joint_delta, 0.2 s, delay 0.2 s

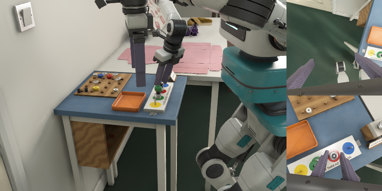R joints 108 33 -117 132 -100 85 -29, 356 -191 61, 20 -28 -94, -81 -59 0, 35. L joints 118 33 -98 87 -67 98 -126, 481 166 258, 0 0 -100, 0 -100 0, 128. Torso joints 280. Base. Camera 544 917 561, -9 -89 -45, -99 12 -4

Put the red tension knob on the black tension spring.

R538583515481530496361500 B500500500
